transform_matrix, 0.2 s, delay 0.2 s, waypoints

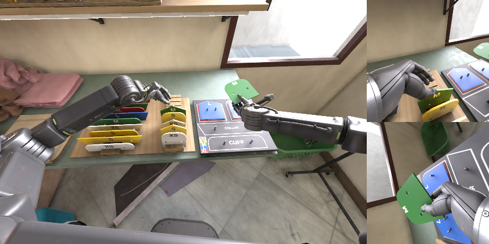R 644 -209 145, 94 34 1, 20 -52 -83, 0, tips 15 36 104, 18 47 107, 3 43 104, -11 39 102, -24 40 92. L 573 105 170, 8 -59 -80, -99 -13 0, 14, tips 13 -26 104, 20 -52 105, 5 -52 106, -9 -34 56, -18 -33 50. Base. Head 4 51. Camera 130 6 581, 63 5 -78, 8 -100 0
right matrix: 0.282 0.198 0.939 0.644 -0.784 -0.516 0.345 -0.209 0.553 -0.833 0.010 0.145; gripper: 0.000; thumb: 0.015 0.036 0.104; index: 0.018 0.047 0.107; middle: 0.003 0.043 0.104; ring: -0.011 0.039 0.102; little: -0.024 0.040 0.092
left matrix: 0.106 -0.991 0.083 0.573 -0.795 -0.135 -0.591 0.105 0.597 -0.003 -0.802 0.170; gripper: 0.014; thumb: 0.013 -0.026 0.104; index: 0.020 -0.052 0.105; middle: 0.005 -0.052 0.106; ring: -0.009 -0.034 0.056; little: -0.018 -0.033 0.050
base: 0.000 0.000 0.000
head: 0.076 0.890

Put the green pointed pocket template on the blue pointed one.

right matrix: 0.295 0.025 0.955 0.650 -0.853 -0.443 0.275 -0.225 0.430 -0.896 -0.110 0.135; thumb: 0.014 0.071 0.082; index: 0.015 0.020 0.093; middle: 0.004 0.034 0.099; ring: -0.010 0.034 0.099
left matrix: 0.106 -0.991 0.078 0.572 -0.792 -0.132 -0.596 0.104 0.601 0.001 -0.799 0.164; middle: 0.005 -0.052 0.105; ring: -0.009 -0.034 0.055
head: 0.078 0.890
